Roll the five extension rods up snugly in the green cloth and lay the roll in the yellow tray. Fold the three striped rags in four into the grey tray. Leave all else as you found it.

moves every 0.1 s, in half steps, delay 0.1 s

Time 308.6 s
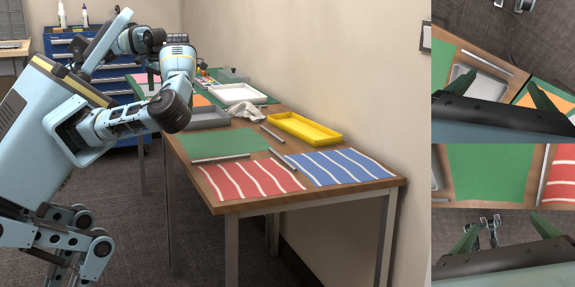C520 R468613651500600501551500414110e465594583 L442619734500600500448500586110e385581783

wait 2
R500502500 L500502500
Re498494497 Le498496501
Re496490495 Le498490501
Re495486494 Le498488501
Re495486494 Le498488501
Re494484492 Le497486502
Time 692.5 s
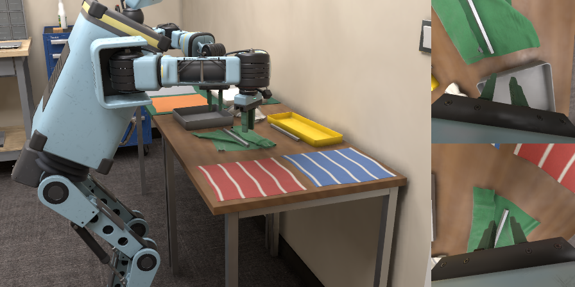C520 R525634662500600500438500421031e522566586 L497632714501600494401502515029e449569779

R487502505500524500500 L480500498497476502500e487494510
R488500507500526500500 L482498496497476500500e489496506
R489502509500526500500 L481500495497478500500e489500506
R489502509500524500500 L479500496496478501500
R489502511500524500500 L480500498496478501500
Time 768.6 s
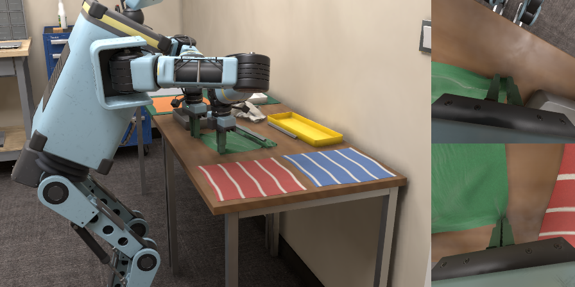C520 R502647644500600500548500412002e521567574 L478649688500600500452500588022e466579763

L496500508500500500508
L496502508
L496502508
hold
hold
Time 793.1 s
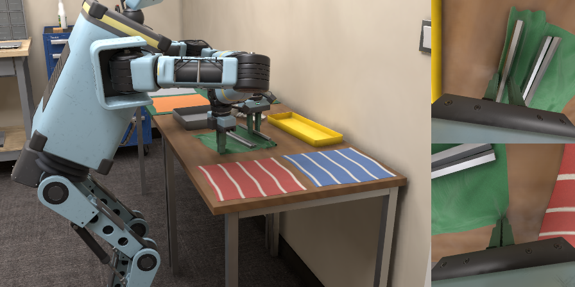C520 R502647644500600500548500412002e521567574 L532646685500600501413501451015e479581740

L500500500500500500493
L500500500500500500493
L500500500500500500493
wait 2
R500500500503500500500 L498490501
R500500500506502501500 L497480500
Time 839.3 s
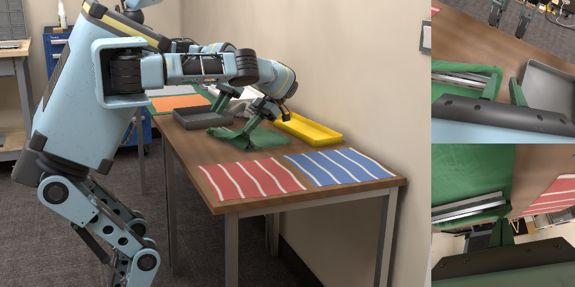C520 R521634654436568463549499413002e519567612 L496630700448580471451500587027e464582764

R475492487511500479500 L476500486509500483503
R476496489513500477500 L476500486509500483500
R477500487513500477500e503456452 L479502486509500483500
R477504487513500477500e501462456 L482502486509500483500
R479508489513500477500e499464457 L483502488509500483500
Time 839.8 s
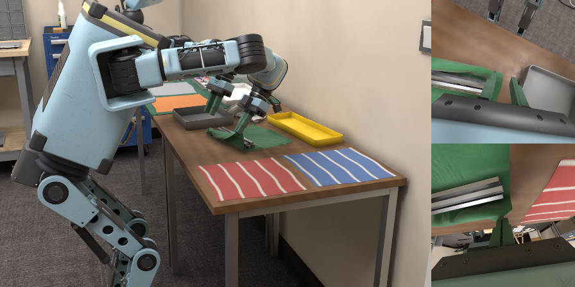C520 R515633651452583472549499413002e521555598 L490630696462590478451500587030e462579767

R479512489514500479500e498472461 L481504489509500483500
R481512489513500477500 L483504488509500483500
R481514489513500477500 L483506488509500483500
R481516489511500479500 L483508488509500483500
R481518489511500479500 L484510490510500484500
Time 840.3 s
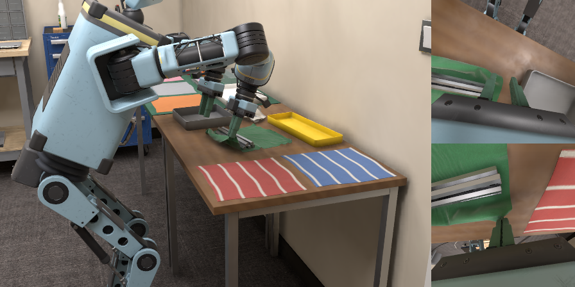C520 R509637648470594483549500413002e520549589 L486632693477596487451500587030e461577768

R481522489513500477500 L484510490510500484503e508490494
R483524491513500477500 L486512488509500483500e508490494
R483526491513500477500e497494487 L487512490509500483500
R483528491511500479500e502512483 L488512491508500484500
R484528492509500483500 L489512493507500487500
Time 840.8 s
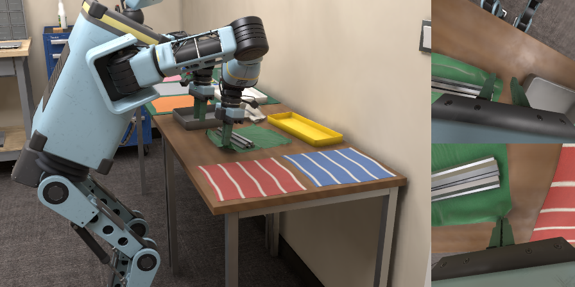C520 R505643646491599495549500413002e519547584 L482635690492600496451500587033e463576766

R489522496507500487500 L493508495507500489500
R492518496505500491500e504518492 L495506497504500492500
R496510498503500495500
hold
hold
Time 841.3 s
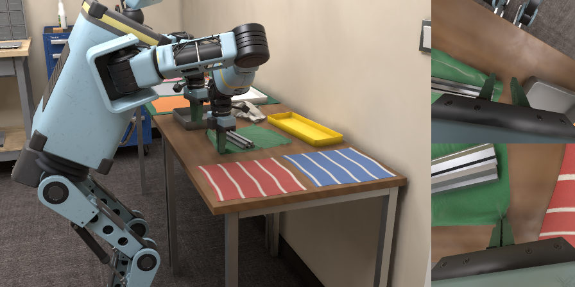C520 R503648645500600500549500413002e520550583 L480636689500600500451500587033e465576765

L505502503503500498500
L511504507505500493500
L516508510507500489500
L521512514509500485503
L524520514509500483500
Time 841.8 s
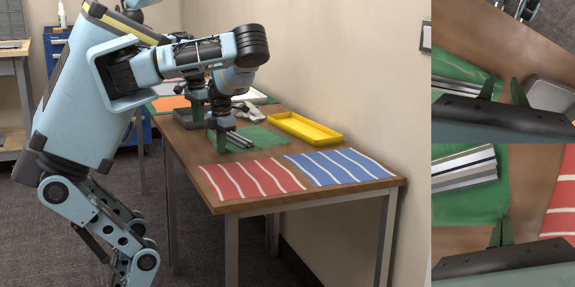C520 R503648644500600500549500413002e520550583 L483638691506600504451500587033e465576764

L525526513509500483500
L523532513507500487500
L520534510505500491500
L515532506
L510528503
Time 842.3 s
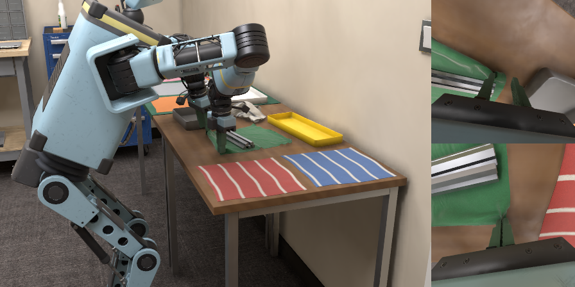C520 R503648645500600500549500413002e520550583 L489645694517598510451499587036e465579763

L504516502
hold
hold
hold
L502500499502500499494
L502500499502500499482
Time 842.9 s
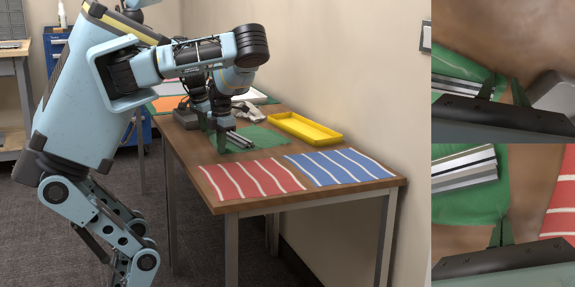C520 R503648645500600500549500413002e520550583 L490648694518598510451500587036e465581763

hold
L500498500499500498491
L502498499
L502498499500500500497
hold
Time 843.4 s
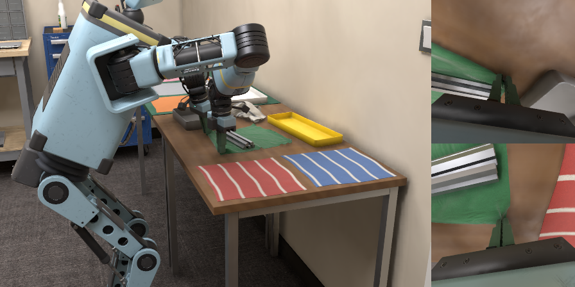C520 R503648645500600500549500413002e520550583 L490648694519598510451500587003e465580763

hold
hold
hold
hold
hold
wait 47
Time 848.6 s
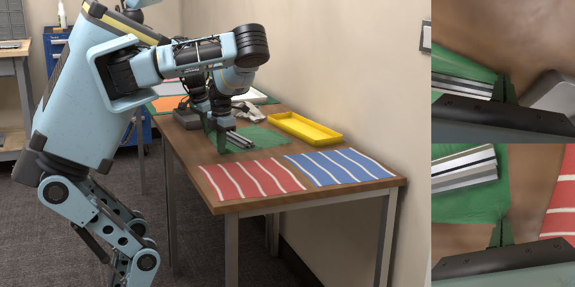C520 R503648645500600500549500413002e520550583 L490648694519598511451500587003e465580763

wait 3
L500498500497500505500
L500496500493500511500
L501494502491500517500
L502494499489500521500
L503492500485500527500
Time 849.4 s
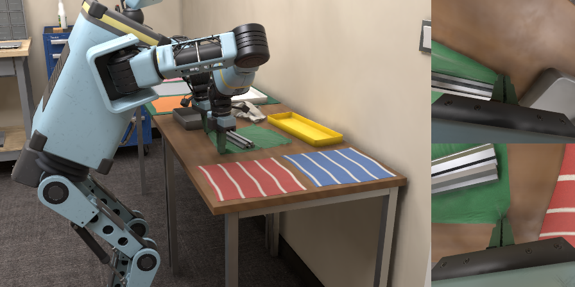C520 R503648645500600500549500413002e520550583 L490647694507600504451500587003e464580765

L501492502485500530500
L501494502483500531495
L500494500482500529500
L501494502482500529500
L501496502483500531500
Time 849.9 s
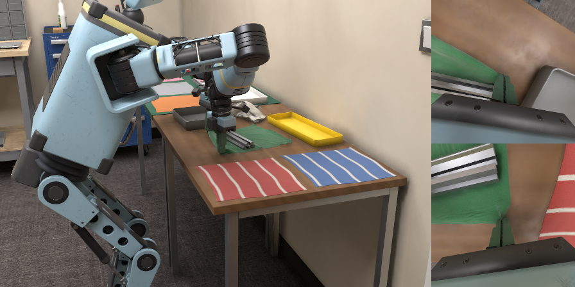C520 R503648645500600500549500413002e520550583 L491645694480597488451500587002e462582766

L501496502483500531500
L501496502485500530500e507508492
L503494500485500530500
L503494500484500528500
L501496502485502527500
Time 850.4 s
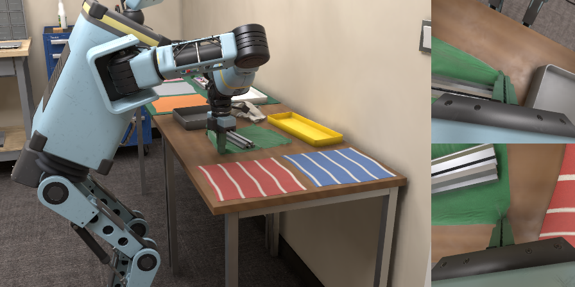C520 R503648644500600500549500413002e520550582 L491643694455585474451501587002e463585764

L500498503487502525500
L501496502490500520500
L501498502493500513500
L501498502
L500500500500500503500
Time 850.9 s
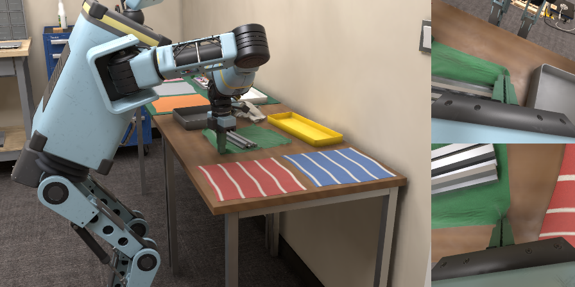C520 R503648645500600500549500413002e520550582 L492643695442574467451500587002e465589761

hold
L500500500500500500500
hold
hold
hold
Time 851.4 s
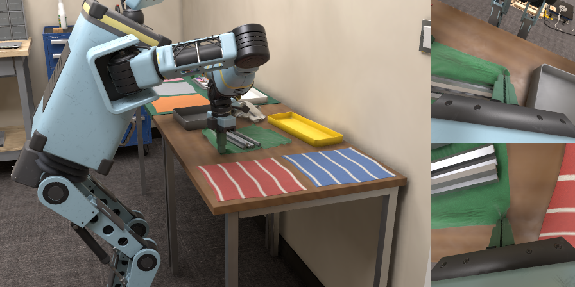C520 R503648645500600500549500413002e520550582 L492643695442574467451500587002e465589761

hold
L501504502502500496500
L502506503505500491500
L502508503507500487500
L504510502509500483500
L504512502511500479500
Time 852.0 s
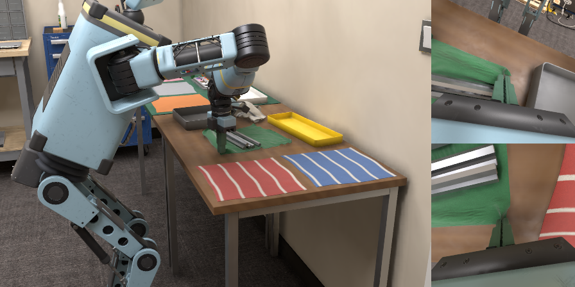C520 R503648645500600500549500413002e520550582 L492644695448580470451500587002e464587763

L505510503514500476500
L502510503514500476500
L501510502513500475500
L501508502513500475500e494480512
L501506502514500476500
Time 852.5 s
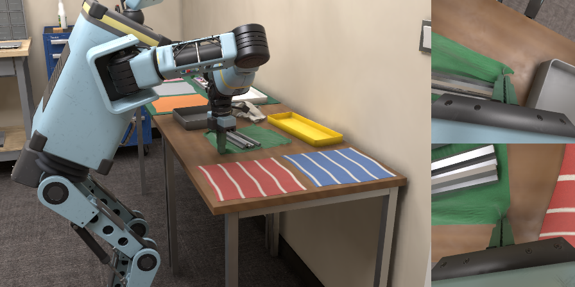C520 R503648645500600500549500413002e520550582 L493647696467592481451501587002e463584765

L497506500511500479500
L497504500511500481500
L497502500509500485500
L497502500507500489500
L497502500502500493500
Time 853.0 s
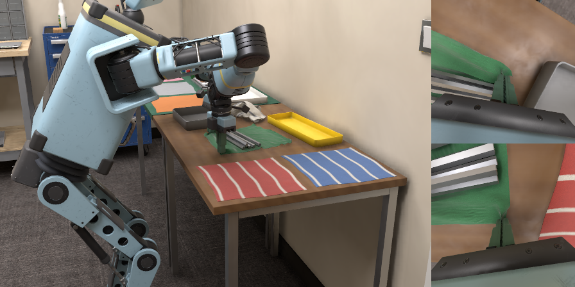C520 R503648645500600500549500413002e520550583 L492648696483598490451500587002e462581766

L500500500
hold
hold
L497502505501500502510
L495500509503500500512
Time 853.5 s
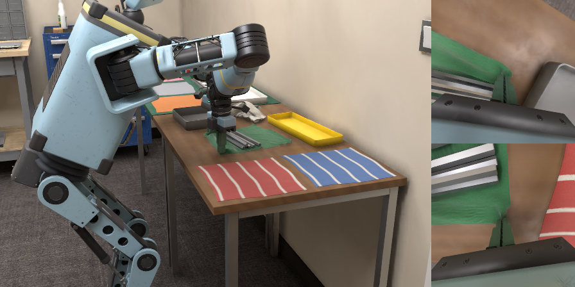C520 R503648645500600500549500413002e520550583 L492648696485598491451501587002e462581767

L496496508503500498500
L497488502505500493497
L493482498507500489500
L492480493507500487497
L488488484507500487500
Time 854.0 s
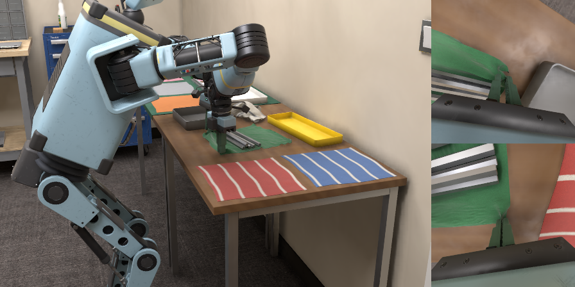C520 R503648645500600500549500413002e520550583 L491645696491599496451499587008e462579767

L483496478507500487500
L485506481505500491500
L493514488503500495500
L498522494
L499522498500500500503
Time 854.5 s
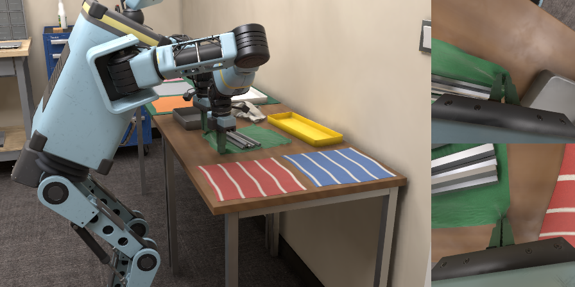C520 R503648645500600500549500413002e520550583 L488646692499600501451499587008e464580764

L500514500500500500497
L500506500
hold
L498500501500500500507
hold
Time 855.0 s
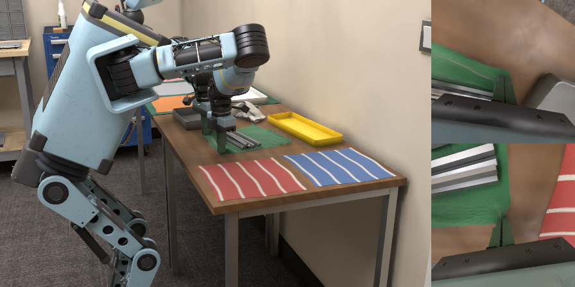C520 R503648645500600500549500413002e520550583 L488649692500600501451499587000e464581764

hold
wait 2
L500502500
L503502500
L507502499
L510500500
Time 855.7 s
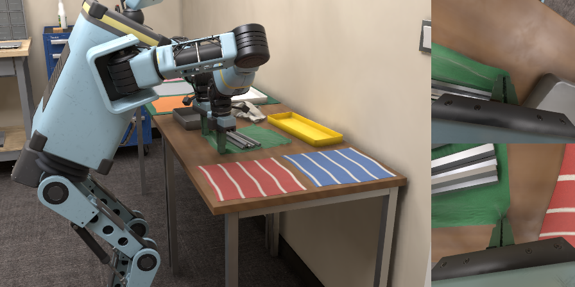C520 R503648645500600500549500413002e520550583 L488649692500600501451499587004e464581764

L510500500
L510502500
L510502500
L511500501
L513500500
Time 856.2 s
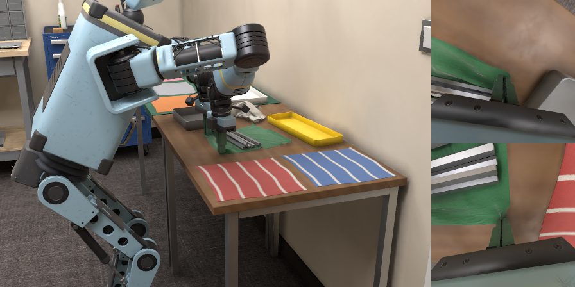C520 R503648645500600500549500413002e520550583 L491649692499600501451499587004e465581764

L512502499
L510502500
L510500500
L511500501
L508502501
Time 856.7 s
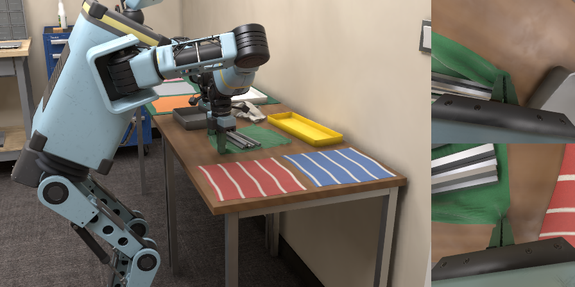C520 R503648645500600500549500413002e520550583 L494649692499600501451499587004e466581763

hold
hold
hold
L500490500499500498504
L499480498499500498507
L499482496499504498500
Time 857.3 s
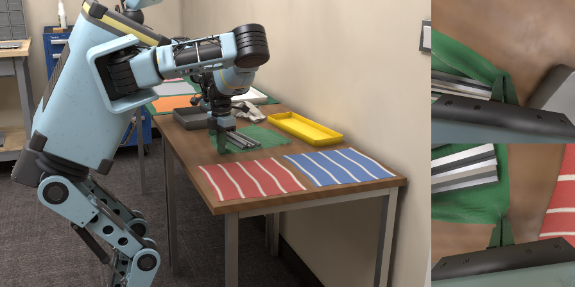C520 R503648645500600500549500413002e520550583 L494648692500600500451500587011e466580763

L498490494500508500506
L498494491500512500500
L497498490500516500506
L496500488500518500500
L496500485500518500506
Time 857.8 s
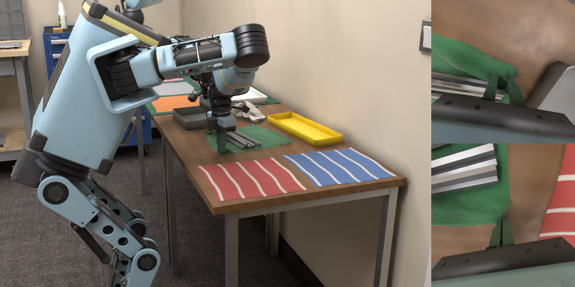C520 R503648645500600500549500413002e520550583 L494646690500600500460500592023e467579762

L496500482500518500500
L497502480500518500500
L496506475500512500500
L495512474500506500500
L496518482
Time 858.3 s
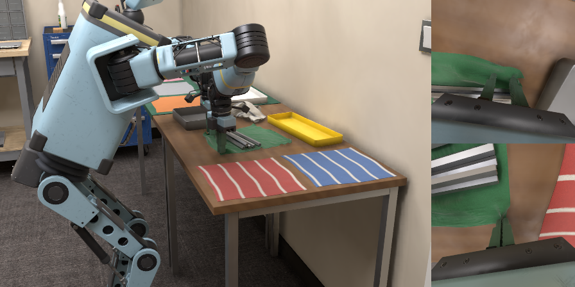C520 R503648645500600500549500413002e520550583 L493646685500600500473500596029e470580757

L498518494500502500500
L500512500
hold
hold
hold
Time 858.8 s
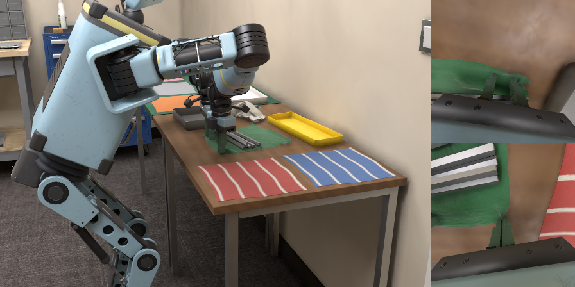C520 R503648645500600500549500413002e520550583 L492649683500600500475500597029e470582756

L500502500
L500504500
L500506500
L500506500
L500508500
L500506500
L500506500500500500495
hold
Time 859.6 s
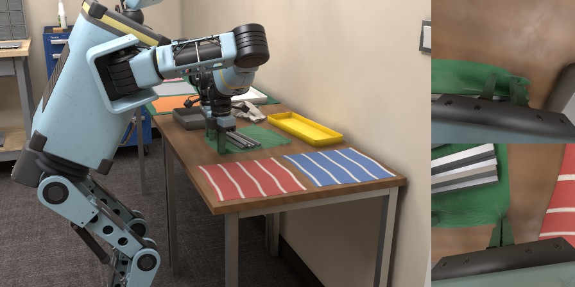C520 R502648645500600500549500413002e520550583 L492650683500600500475500597029e470582756

hold
hold
L500504500498500501495
hold
hold
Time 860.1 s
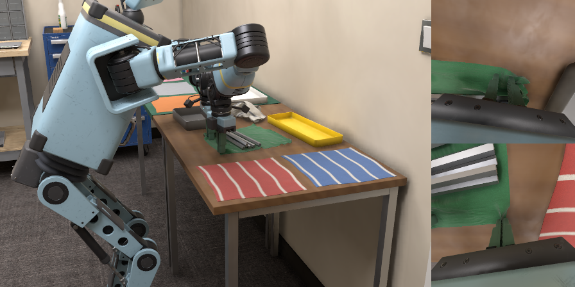C520 R502648645500600500549500413002e520550583 L492650683500600500475500597020e470582756

L500506500
L500506500500500500495
hold
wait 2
L500504500500500500495
hold
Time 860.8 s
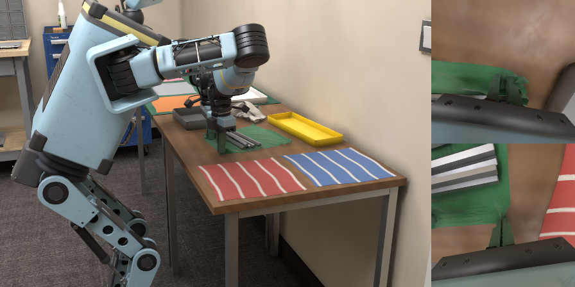C520 R502647645500600500549500413002e520550583 L492650683500600500475500597010e470582756

hold
L498506501
L498506501499500498497
hold
L498506501500500500503
hold
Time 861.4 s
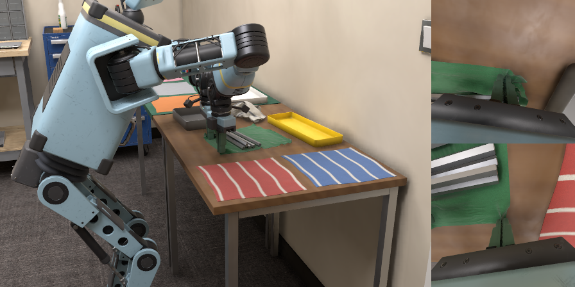C520 R502647645500600500549500413002e520550583 L492650683501600499475501597005e470582757

L498506501501500502495
hold
hold
hold
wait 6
L498496504
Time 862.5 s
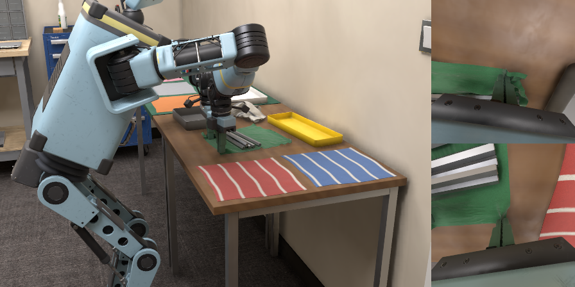C520 R502647645500600500549500413002e520550582 L492650683500600500475500597002e470582756

L497486505
L497480505500498500500
L494478505503496500500
R500500497 L490486503503492500500
L486492501501488502500
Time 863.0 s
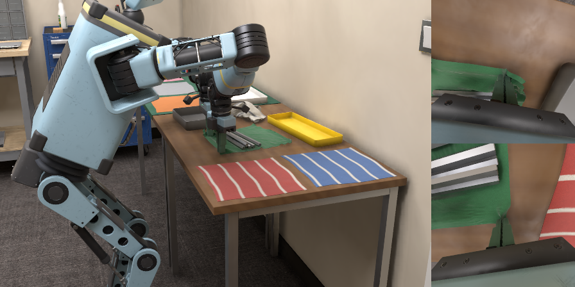C520 R502647645500600501549501413002e520550582 L492646684500600500472500596002e470580757

L483498501501486502500
L480498500501484502500
L479500499501484502500
L479500499503484500500
L477506500503486500500
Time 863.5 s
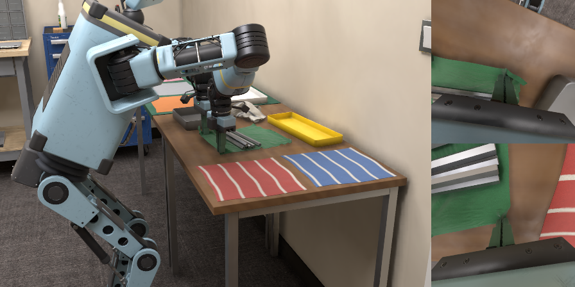C520 R502647645500600501549501413002e520550582 L487645682500600499459501591002e470581758

L477510500501488502500
L480510500501490502500
L484508502502492503500
hold
L492502503
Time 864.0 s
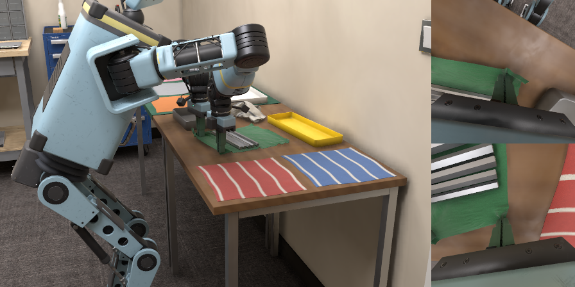C520 R502647645499600501549501413002e520550582 L484647681500600499451501587002e469583757

hold
hold
hold
hold
hold
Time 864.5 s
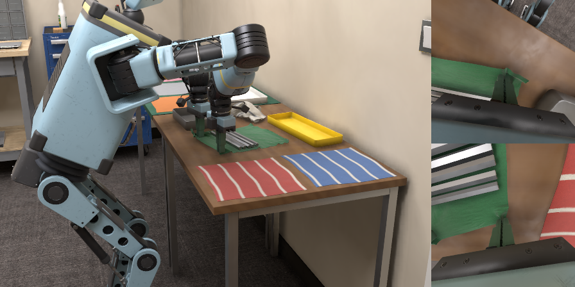C520 R502647645499600501549501413002e520550582 L483647681500600499451501587002e469583757

R505502493 L497506502
R505504493496500498500 L498510501504502502500
R505504493 L500510500
R505502493496502498500 L500510500504500502500
hold
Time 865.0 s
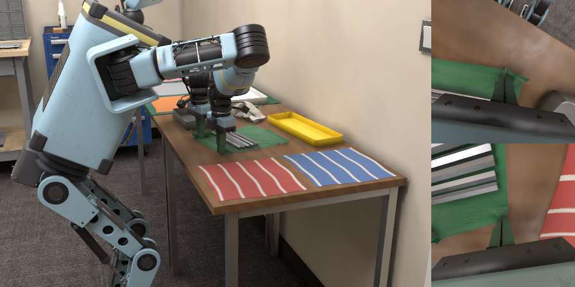C520 R502648645500600500549500413002e520550583 L484649680500600500451500587002e470584756

R505502496
hold
hold
hold
L497502505
